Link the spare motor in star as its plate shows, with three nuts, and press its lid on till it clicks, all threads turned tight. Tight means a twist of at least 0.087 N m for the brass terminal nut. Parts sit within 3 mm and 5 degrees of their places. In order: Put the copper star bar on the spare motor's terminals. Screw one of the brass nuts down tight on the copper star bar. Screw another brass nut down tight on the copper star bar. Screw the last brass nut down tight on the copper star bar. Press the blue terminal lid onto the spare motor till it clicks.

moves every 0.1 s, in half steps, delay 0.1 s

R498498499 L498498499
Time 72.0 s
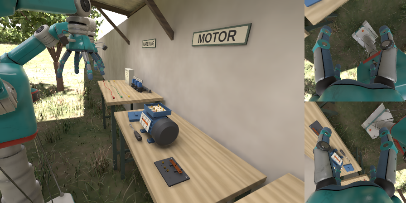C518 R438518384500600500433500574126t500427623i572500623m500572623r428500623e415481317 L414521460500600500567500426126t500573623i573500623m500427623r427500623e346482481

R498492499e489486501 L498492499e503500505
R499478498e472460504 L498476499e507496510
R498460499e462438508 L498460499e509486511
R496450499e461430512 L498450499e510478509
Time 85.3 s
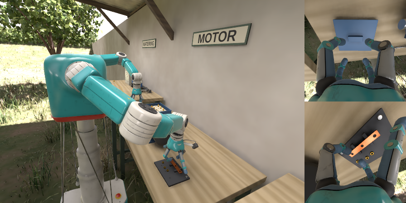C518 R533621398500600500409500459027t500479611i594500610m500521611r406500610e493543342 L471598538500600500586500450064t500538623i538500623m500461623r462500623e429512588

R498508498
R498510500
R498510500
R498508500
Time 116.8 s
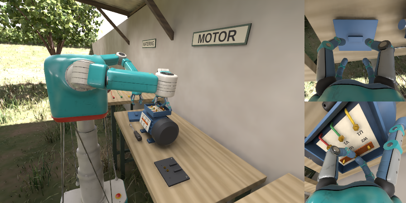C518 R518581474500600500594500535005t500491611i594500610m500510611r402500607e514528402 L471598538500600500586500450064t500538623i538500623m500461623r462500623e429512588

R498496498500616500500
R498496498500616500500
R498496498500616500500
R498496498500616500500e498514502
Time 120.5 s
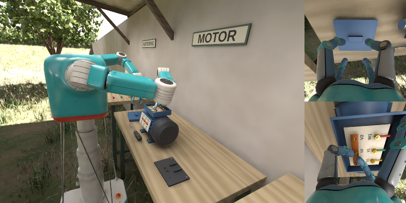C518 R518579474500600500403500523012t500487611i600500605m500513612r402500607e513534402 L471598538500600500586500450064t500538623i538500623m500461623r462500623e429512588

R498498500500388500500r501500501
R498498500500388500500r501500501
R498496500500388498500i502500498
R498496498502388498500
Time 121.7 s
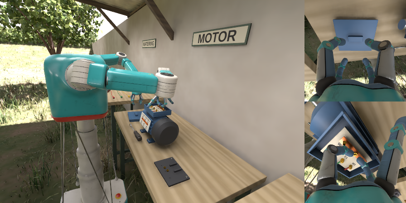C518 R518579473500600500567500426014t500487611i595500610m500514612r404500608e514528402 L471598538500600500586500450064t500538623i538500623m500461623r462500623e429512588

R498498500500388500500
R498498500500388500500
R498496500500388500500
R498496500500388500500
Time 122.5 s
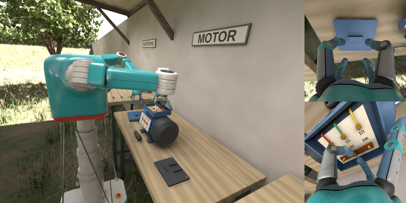C518 R518579474501600501565499576014t500487611i595500610m500514612r404500608e514525401 L471598538500600500586500450064t500538623i538500623m500461623r462500623e429512588

R498504500500434500500
R496500497500476500500
hold
hold
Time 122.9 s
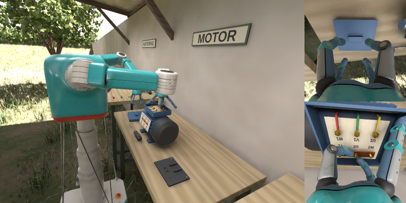C518 R518580473500600500530500595014t500487611i595500610m500514612r404500608e514525401 L471598538500600500586500450064t500538623i538500623m500461623r462500623e429512588

Rt500504500i501500499m500495500
Rt500505500
Rt500505500m500494500
Rt500505500
Rt500500499m500498499
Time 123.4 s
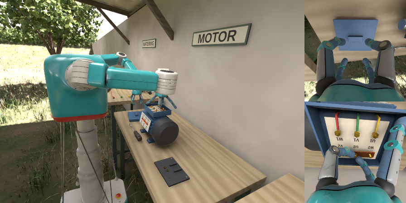C518 R518580474500600500531500595006t500491612i594500610m500510612r404500608e514525401 L471598538500600500586500450064t500538623i538500623m500461623r462500623e429512588

Rt500504497i501500499m500493495r502500502
Ri500500499r503500503
Ri499500500m500492495r504500503
Rt500505497r504500503
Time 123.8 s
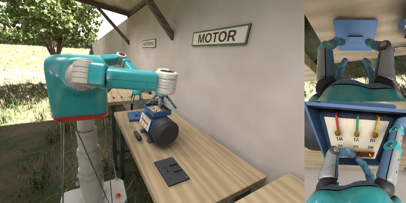C518 R518580474500600500531500595005t500491611i591500613m500510612r407500611e514525401 L471598538500600500586500450064t500538623i538500623m500461623r462500623e429512588

Ri501500499m500491494
Rt500506496i502500499m500490493r503500502
Ri506500495r494500495
Rr493500494
Ri506500495
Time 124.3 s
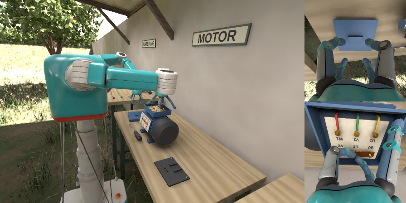C518 R518580474500600500531500595005t500492611i593500611m500510612r407500611e514525401 L471598538500600500586500450064t500538623i538500623m500461623r462500623e429512588

Ri505500495
hold
Ri504500496
Ri504500496
hold
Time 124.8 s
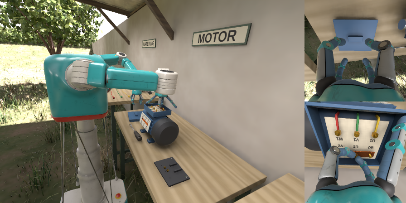C518 R518580474500600500531500595005t500492611i599500606m500510612r402500607e514525401 L471598538500600500586500450064t500538623i538500623m500461623r462500623e429512588

hold
hold
R498500500500548500500
R498500500500598500500
R500500500500614500500
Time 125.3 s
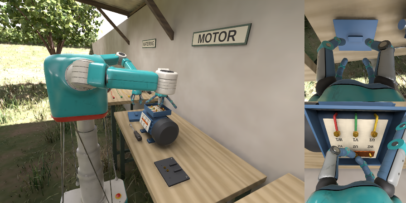C518 R518580474500600500562500579005t500492611i600500605m500510612r402500607e514526401 L471598538500600500586500450064t500538623i538500623m500461623r462500623e429512588

R500500500500616500500
R500500500500618500500e498518500
R500500498500616500500
R500500498500616500500
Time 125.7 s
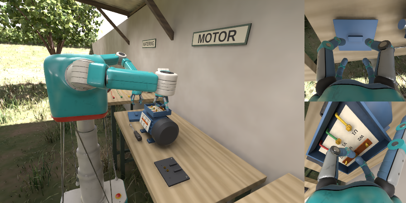C518 R518580474500600500599500515005t500491611i600500605m500510612r402500607e514528401 L471598538500600500586500450064t500538623i538500623m500461623r462500623e429512588

R498500498500618502500
R498500498500618502500
R498500498498618500500
R498500498498616500500
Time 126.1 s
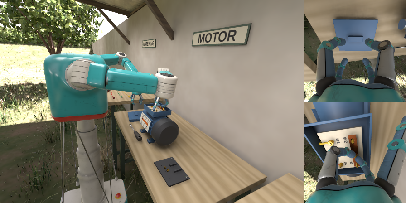C518 R518580474500600500575500433005t500491611i600500605m500510612r402500607e514529402 L471598538500600500586500450064t500538623i538500623m500461623r462500623e429512588

R498500498500616500500
R498500498500616500500
R498500498500616500500
R498500498500618500500
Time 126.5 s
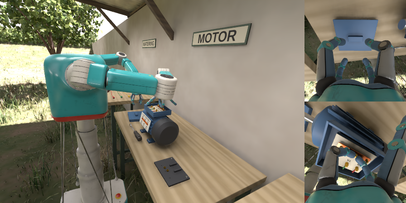C518 R518580474500600500498500400005t500491611i600500605m500510612r402500607e514531402 L471598538500600500586500450064t500538623i538500623m500461623r462500623e429512588

R498500498500618500500
R498500498500616502500
R496500499500616502500
R496500499498618500500
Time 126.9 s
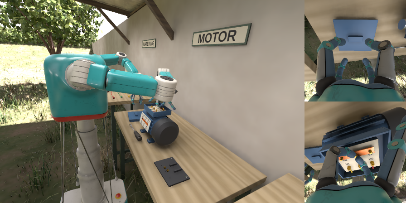C518 R518580474499600501415500447005t500491611i600500605m500510612r402500607e513533401 L471598538500600500586500450064t500538623i538500623m500461623r462500623e429512588

R496500499498616500500
R498500500500616500500
R498500500500614500500
R498500500500604500500e496520501
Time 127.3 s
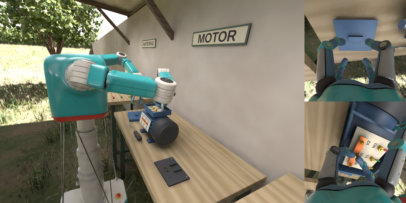C518 R518580473500600500405500530005t500491611i600500605m500510612r402500607e513535402 L471598538500600500586500450064t500538623i538500623m500461623r462500623e429512588

R498500500500588502500
R498500500500564500500
R498500500500542500500
R498500500500522500500
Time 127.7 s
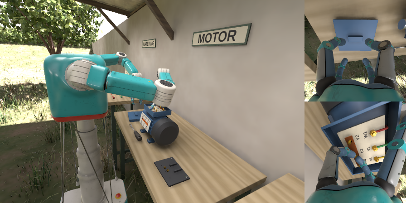C518 R518580473500600500429500570005t500491611i600500605m500510612r402500607e512537402 L471598538500600500586500450064t500538623i538500623m500461623r462500623e429512588

hold
hold
Rt500504497i499500500m500492495
R498498500500496500500t500502499m500497498
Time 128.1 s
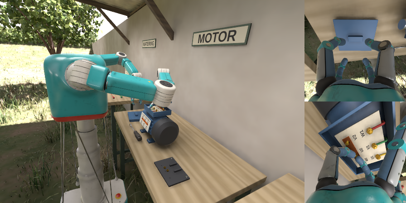C518 R518580473500600500433500574005t500491611i600500605m500510612r402500607e512537402 L471598538500600500586500450064t500538623i538500623m500461623r462500623e429512588

R498496500500482500500t500499500m500501500
R498492500500464500500t500498500i502500498m500502500
R498492500500432500500t500496500m500504500
R500494500502402498500t500496500i503500497m500505500
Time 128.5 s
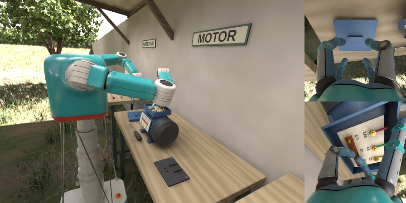C518 R518580474500600500410500543009t500489611i598500606m500512612r402500607e513536402 L471598538500600500586500450064t500538623i538500623m500461623r462500623e429512588

R500496500502390498500i500500499m500503500r501500501
R498496500500388500500t500498500i499500501
R498496500500388500500i499500501
R498496500500388498500r501500501
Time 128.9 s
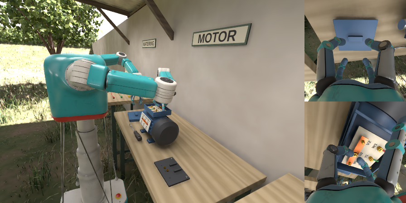C518 R518580474499600500404499471014t500486611i596500608m500514612r403500607e513533402 L471598538500600500586500450064t500538623i538500623m500461623r462500623e429512588

R498496500500388498500i500500499r501500501
R498498500500388500500
R498498498500388500500
R498496498500388500500i503500498
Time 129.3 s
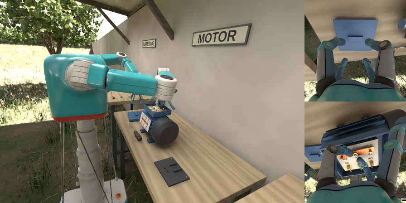C518 R518580474500600500458499409014t500486611i594500611m500514612r404500608e514531402 L471598538500600500586500450064t500538623i538500623m500461623r462500623e429512588

R498496500500388500500
R498498500502388500500i503500497m500500499
R498498500502388498500i501500499
R498498500500388498500
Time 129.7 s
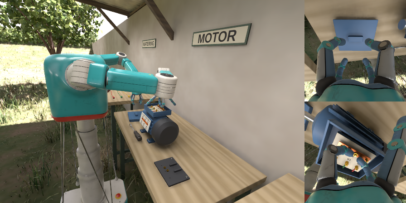C518 R518580474500600500540500409014t500486611i597500608m500514611r404500608e514529402 L471598538500600500586500450064t500538623i538500623m500461623r462500623e429512588

R498496500500388500500e500500500
R498496500500388500500
R498498500500386500500
R498498500500386500500
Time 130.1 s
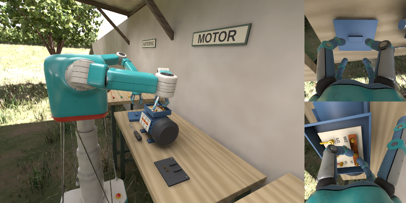C518 R518579474500600499598500481014t500486611i597500608m500514611r404500608e514528402 L471598538500600500586500450064t500538623i538500623m500461623r462500623e429512588

R498498500500388500500
R498498498500388500500
R498498498502388500500
R498498500502388500500
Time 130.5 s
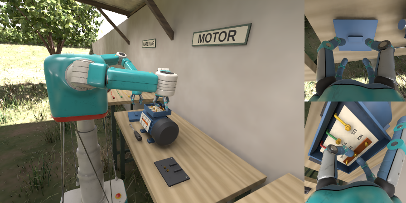C518 R518580474500600500586500552014t500486611i597500608m500514611r404500608e514527401 L471598538500600500586500450064t500538623i538500623m500461623r462500623e429512588

R498502500500388498500
R500504500500396498500
R500502498500434500500
R498498498500476500500
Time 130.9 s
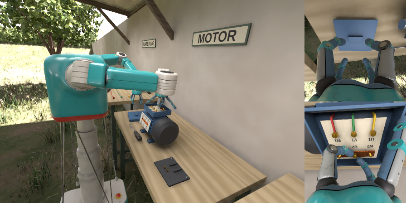C518 R518581474500600500532500595014t500486611i597500608m500514611r404500608e514526401 L471598538500600500586500450064t500538623i538500623m500461623r462500623e429512588

hold
hold
Rt500504500m500496500
Rt500505500
Rt500505500m500495500
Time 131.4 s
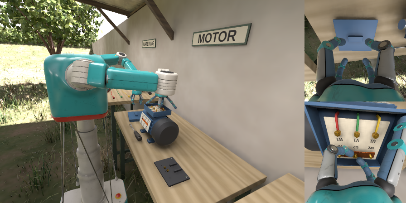C518 R518581474500600500531500595008t500490611i597500608m500511611r404500608e514526401 L471598538500600500586500450064t500538623i538500623m500461623r462500623e429512588

Rt500505500m500495500
Rt500501500m500499500
Rt500503497i498500502m500495496r502500502
Ri496500503r503500503
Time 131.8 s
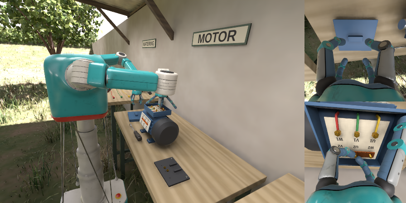C518 R518580474500600500531500595005t500491611i596500608m500510611r404500608e514526401 L471598538500600500586500450064t500538623i538500623m500461623r462500623e429512588

Rt500505497m500493496r504500504
hold
Ri498500502r501500501
Rt500505497i498500502m500492495
Ri505500495r494500495
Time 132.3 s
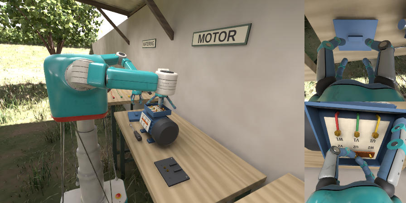C518 R518580474500600500531500595005t500492611i592500612m500510611r407500612e514526401 L471598538500600500586500450064t500538623i538500623m500461623r462500623e429512588

Ri506500494
Rr494500494
hold
Rr496500496
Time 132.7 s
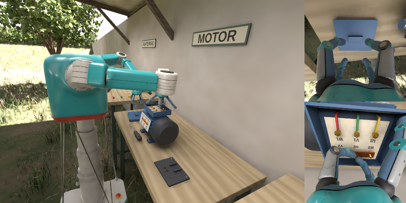C518 R518580474500600500531500595005t500492611i597500607m500510611r403500608e514526401 L471598538500600500586500450064t500538623i538500623m500461623r462500623e429512588

Rr496500496
hold
hold
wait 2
R498500500500548500500
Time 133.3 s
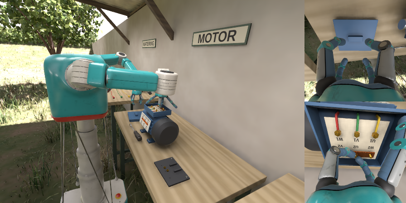C518 R518580474500600500531500595005t500492611i597500607m500510611r400500605e514526401 L471598538500600500586500450064t500538623i538500623m500461623r462500623e429512588

R498500500500598500500
R498500500500614500500
R500500500500616500500
R500500500500616502500
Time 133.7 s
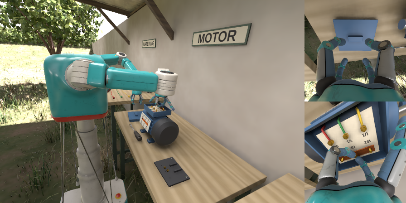C518 R518580474501600500583499555005t500492611i597500607m500510611r400500605e514527401 L471598538500600500586500450064t500538623i538500623m500461623r462500623e429512588

R500500500500618502500
R500502498500618500500e498518498
R498502498500618500500
R498500498500616500500
